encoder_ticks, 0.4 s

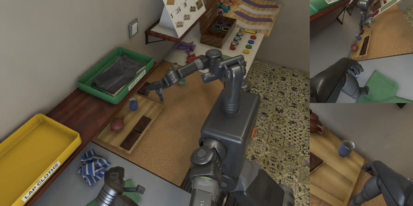R joints 90 52 -85 120 47 -76 70, 517 -181 54, 2 -1 -100, 100 2 2, 96, tips 14 -9 124, 21 103 125, 4 102 126, -13 103 122, -28 100 105. L joints 70 108 -63 117 132 -56 -57, 349 393 124, 6 -8 -99, -56 82 -10, 46, tips 15 -16 124, 21 -77 125, 4 -78 125, -13 -78 122, -28 -80 109. Torso joints 174. Base. Camera 13 690 1047, 35 -60 -72, -87 -49 0
3075,2641,1076,3411,2588,1184,2849,96,14,-9,124,21,103,125,4,102,126,-13,103,122,-28,100,105,2848,3279,1331,3382,3553,1405,1395,46,15,-16,124,21,-77,125,4,-78,125,-13,-78,122,-28,-80,109,174,0,0,2048

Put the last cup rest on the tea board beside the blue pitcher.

3078,2685,1068,3317,2623,1280,2749,96,15,-10,124,21,104,125,4,104,126,-13,106,122,-28,104,103,2847,3279,1331,3382,3552,1406,1395,46,15,-17,124,21,-77,125,4,-77,125,-13,-78,122,-28,-80,109,174,0,0,2048
